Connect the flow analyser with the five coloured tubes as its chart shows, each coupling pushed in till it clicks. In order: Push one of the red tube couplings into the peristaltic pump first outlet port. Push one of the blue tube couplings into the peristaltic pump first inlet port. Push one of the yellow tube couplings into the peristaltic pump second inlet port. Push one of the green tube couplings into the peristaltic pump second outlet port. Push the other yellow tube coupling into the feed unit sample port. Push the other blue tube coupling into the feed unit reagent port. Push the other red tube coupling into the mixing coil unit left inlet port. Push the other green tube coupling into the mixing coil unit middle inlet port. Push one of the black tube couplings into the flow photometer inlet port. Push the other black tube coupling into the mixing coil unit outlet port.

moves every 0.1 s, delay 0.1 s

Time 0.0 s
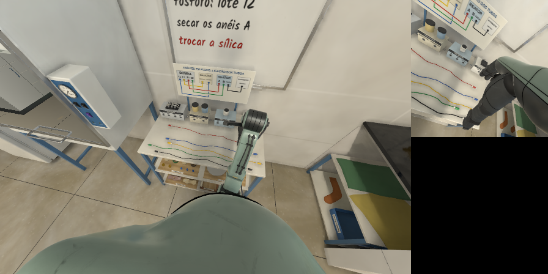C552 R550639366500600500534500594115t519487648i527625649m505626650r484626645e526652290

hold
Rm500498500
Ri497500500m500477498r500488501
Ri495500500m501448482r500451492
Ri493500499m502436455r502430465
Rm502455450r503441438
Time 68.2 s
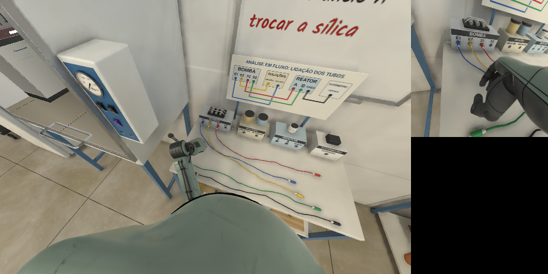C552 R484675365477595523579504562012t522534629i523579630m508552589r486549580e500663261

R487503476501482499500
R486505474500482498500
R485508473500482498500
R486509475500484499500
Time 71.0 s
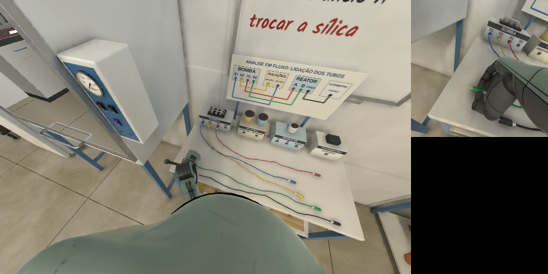C552 R475685349472595513544501590000t523541627i527567629m508553584r486549575e509664238

R508471505498511508500t503520490i502482490m500500496r500501497
R514474509498513509500t503522489i503480489m500500496r500501497
R519481513498514510500t504524486i504477486r500501497
R522489515498515510500t504524486i505478485m500500497r500501497
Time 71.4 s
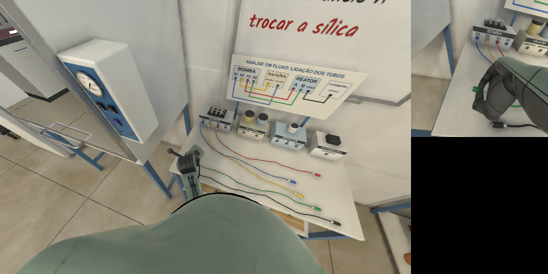C552 R479674352463591517559509580000t522542628i525567630m508553579r486550571e507664244

R523494515499515509500t504520489i504481488m500500497r500501497
R523497516499515509500t503516492i503485492m500501497r500501497
R523500516498515509500t502512494i502489494m500501497r500501497
R523501515498515508500m500502498r500502499
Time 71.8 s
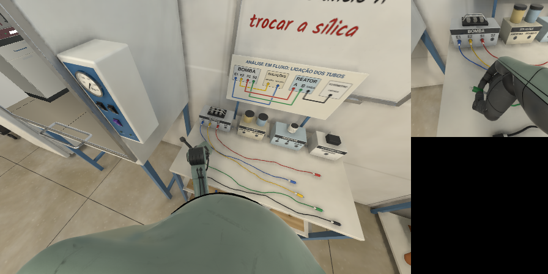C552 R489671360454585524573521565000t522541628i525567630m508553575r486551567e506664250

R522501515498515507500i502489494m500501500r500501500
R522500515498516507500
R522500515497516507500t503513493i503488493
R522501515496515507500t503516492i503485492r500500501
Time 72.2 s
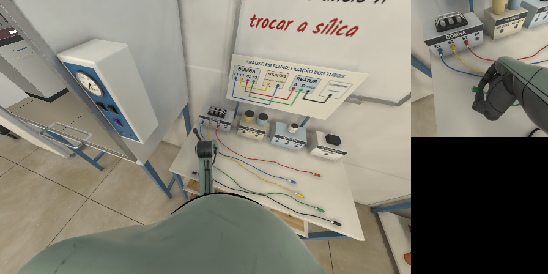C552 R499671367450580533583533545000t522541628i525567630m508555575r486552566e506663257

R523501515496515507500t502512494i501489494
R523501515496515507500t502512494
R523500516495515507500t503515492i502487492
R523500516494515507500t503514493i503487493
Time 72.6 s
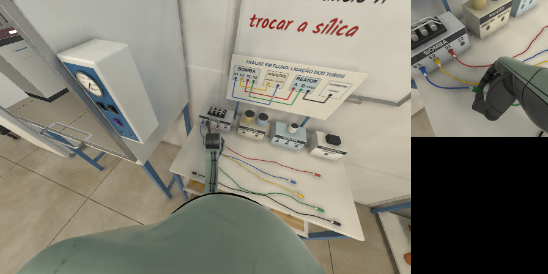C552 R509672374449577539586546522000t522541628i525567630m508555575r486552567e507662267

R523500517494515506500i503488493
R523501518493515506500t502516492i501485491
R522502520493514507500t503519489i498483489
R522503522493513508500t503516491i498486491
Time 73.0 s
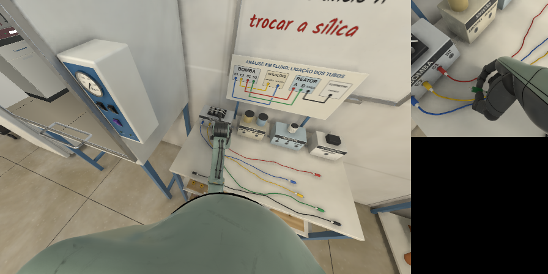C552 R519672382450575543583556497000t522541628i529566630m508555575r486552567e511658279

R522505524492513508500t504519490i500484490
R520507527492514508500t505522488i502481488
R518509530492513508500t505524486i502479486
R514509529494511507500t506526484i504477484
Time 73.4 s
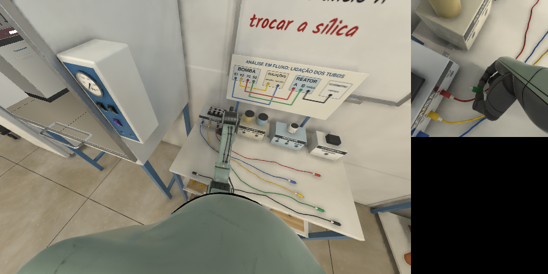C552 R528675394449574545571565474000t522542628i525566630m508555575r486552567e517651294

R511508525496508505500
R506506516497505503500
R502502506
hold
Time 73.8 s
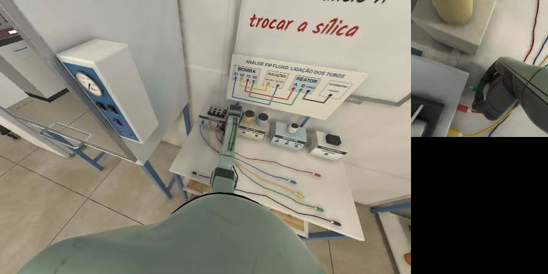C552 R532678403449573545563568462000t522542628i525566630m508555575r486552567e521643306

Rt504522487i504480487r500500499
R500500500t504519489i504484490m500500498r500501498
R501500503502500499500t503515492i502487493
R502499506504500498500t503512494i502490495m500500499r500500499
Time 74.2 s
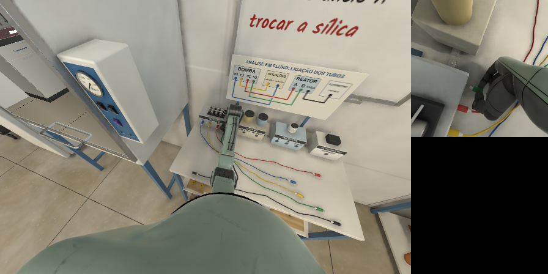C552 R533678403449573546563568463000t523542628i525567630m508555574r486553566e521642306

R502499507504500498500m500500501
R502500507m500500502r500499501
R502500506
R502500505t502513493i502488493
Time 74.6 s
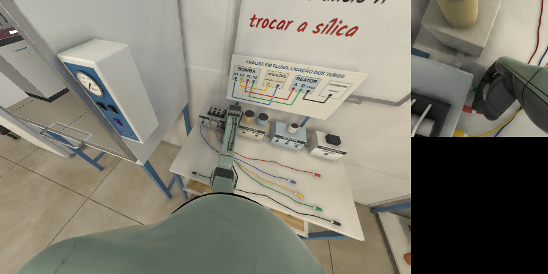C552 R533678407451572549565568465000t523541628i525567631m508555575r486552566e521643306

R502500504t502516492i503485491r500500501
Rt503519490i504483489
Rt504521488i505480487
Rt504524486i505478485
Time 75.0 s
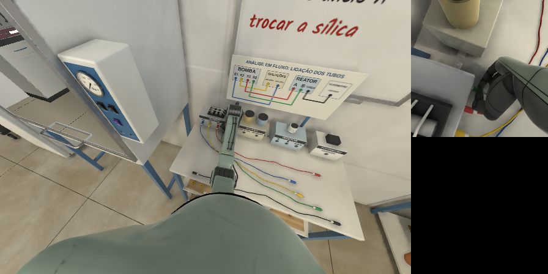C552 R534678407451572549565568466000t523542628i524567631m508555575r486552567e521642307

Rt505526484i506476483
R502500504
R503500506i506476482
R504500507
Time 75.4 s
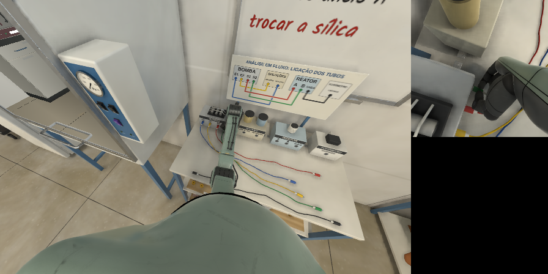C552 R534678408451572549565568466000t523542628i525567631m508555575r486552567e521642307

R505500509
R505500510
R506499512t504525484
R504500510
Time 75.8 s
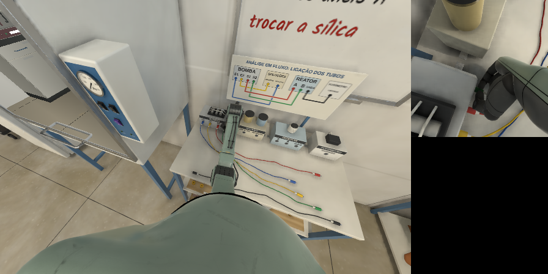C552 R535678409451572549565568465000t521542627i524568631m508555575r486552567e522641308

hold
hold
R502500505t504518491i504481488
R501500502t501505498i501494497
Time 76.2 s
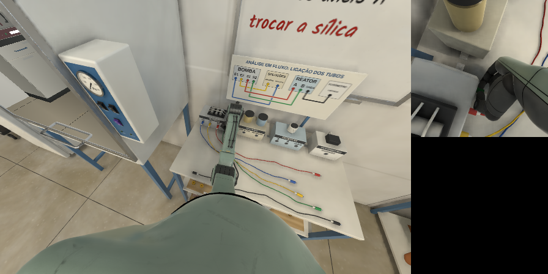C552 R535678410451572549565568465000t520543627i524568631m508555575r486552567e522640309

R500500501t500499500i500500499
R499500500i500501500
R498500500t500499500i500501500
Rt500499500i500501500
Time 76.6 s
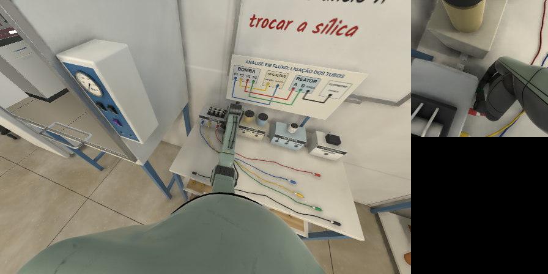C552 R535678409451572549565568465002t519541627i524569631m508555575r486552567e521641308

Rt500496500i499503500
Rt501492500i499509499m500499505r500498504
Rt502494501i499509499m500498509r500497507
Rt502498501i499505500m500498509r500497508
